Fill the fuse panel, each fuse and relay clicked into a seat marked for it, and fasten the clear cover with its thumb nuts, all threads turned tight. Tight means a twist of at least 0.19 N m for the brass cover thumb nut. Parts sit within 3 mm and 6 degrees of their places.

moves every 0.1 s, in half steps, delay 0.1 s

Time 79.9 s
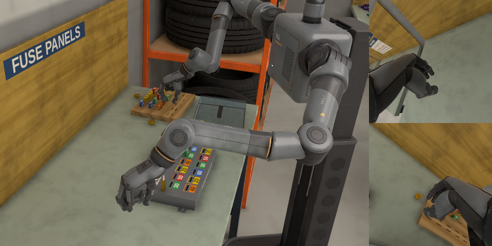C528 R496686666498600500404498529023t517527624i525567624m506567624r487540566e559590726 L480674477500600500594500535031t517476624i526430625m506430624r487460567e593635494

R495506602500502498500
R497504604
R497504604
R497506602
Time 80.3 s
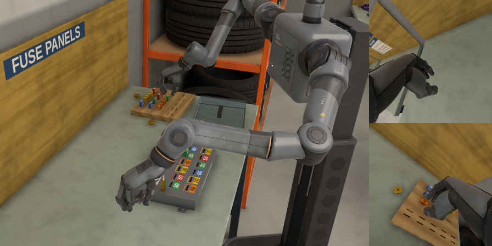C528 R494687689499600500405499530023t517527624i525567624m506567624r487540566e572585731 L480674477500600500594500535031t517476624i526430625m506430624r487460567e593635494

R496514598500502500500
R497524590500502498500
R497536567
R499544543
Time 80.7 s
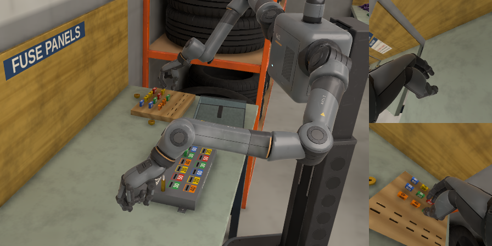C528 R493690711500600499405500531023t517527624i525567624m506567624r487540566e579583732 L480674477500600500594500535031t517476624i526430625m506430624r487460567e593635494

R499538520
R501524506
R502510500
R500502498
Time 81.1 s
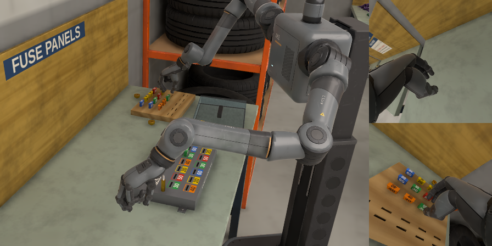C528 R493698717500600499405500531023t517527624i525567624m506567624r487540566e575586732 L480674477500600500594500535031t517476624i526430625m506430624r487460567e593635494

hold
hold
R500510500
R500520500502500500500
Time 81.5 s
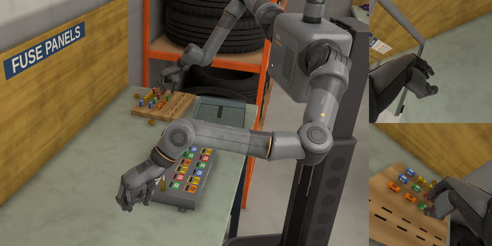C528 R493699716500600499405500531023t517527624i525567624m506567624r487540566e575586732 L480674477500600500594500535031t517476624i526430625m506430624r487460567e593635494

R502526500e477508494
R502528498t500504500i500498500m500498500e479510495
R498522500t500506500i500496500m500495500
R502518500
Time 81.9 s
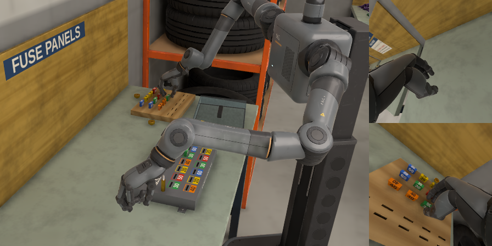C528 R493704716500600500405500531023t517527624i525567624m506566624r487540566e571588731 L480674477500600500594500535031t517476624i526430625m506430624r487460567e593636494

R500506500502500500500t500505500i500496500m500495500
Rt500505500i500496500m500495500
Rt500505500i500496500m500495500
Rt500505500i500495500m500495500
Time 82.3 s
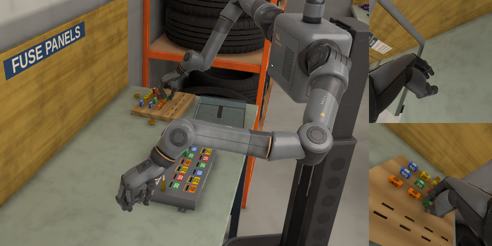C528 R493706717500600501405500531010t517534624i525562625m506560625r487540566e570590731 L480674477500600500594500535031t517476624i526430625m506430624r487460567e593635494

Rt500500499i500495500m500499500
Rt500503499i500499500m500499499
Rt502519493i499493497m500492496r500500499
Rt504534484i499487494m500485492r500500497
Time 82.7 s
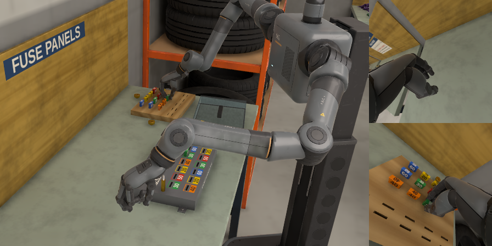C528 R493706716500600501405500531007t517534624i524558625m506558625r487540566e570590731 L480674477500600500594500535031t517476624i526430625m506430624r487460567e593635494

Rt506542476i498480490m500480488
Rt506540477r500500497
R500498500r500500497
R500484500r500500497
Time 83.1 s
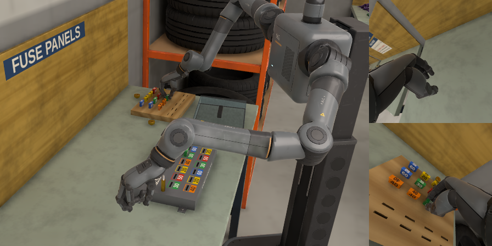C528 R493706716500600501405500531003t516539623i525558624m506558624r487540563e570590731 L480674477500600500594500535031t517476624i526430625m506430624r487460567e593635494

R500466500r500500497
R502438498
R502418487t507538478m500479488r500501497
R501418459
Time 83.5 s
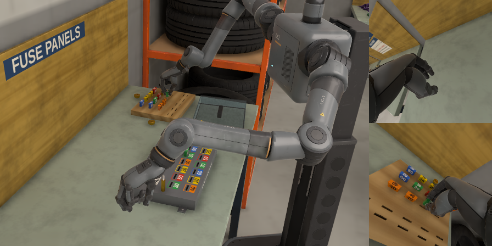C528 R493698716500600501405500531003t516539623i525558624m506558624r487540560e575586732 L480674477501600500594500535031t517476624i526430625m506430624r487460567e593635494

R502434429
R502462406500498500500r500501499
R503484396
R502496390
